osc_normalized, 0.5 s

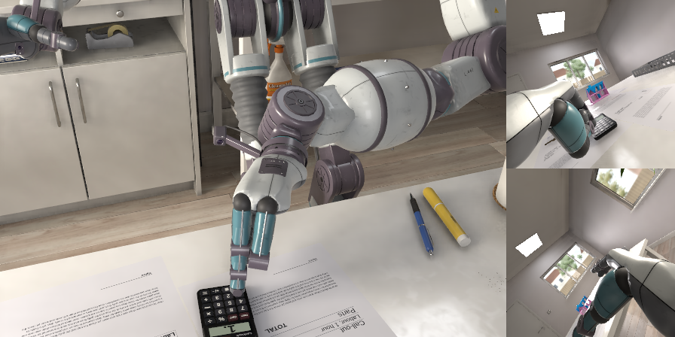R 235 -543 207, 90 42 7, 41 -90 17, 119, tips 21 -14 152, 30 130 154, 6 130 155. L 638 -323 34, 52 -37 -77, -72 29 -63, 0, tips 30 -55 100, 26 -60 154, 8 -55 93. Camera 1090 -459 520, -79 26 -56, 31 95 0

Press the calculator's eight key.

[0.000, 0.000, 0.000, 0.000, 0.000, 0.000, -1.00, 0.000, 0.000, 0.000, 0.000, 0.000, 0.000, 0.000, 0.000, 0.000, 0.098, -0.069, -0.040, 0.000, 0.000, 0.000, 1.00, 0.000, 0.000, 0.000, 0.000, 0.000, 0.000, 0.000, 0.000, 0.000]
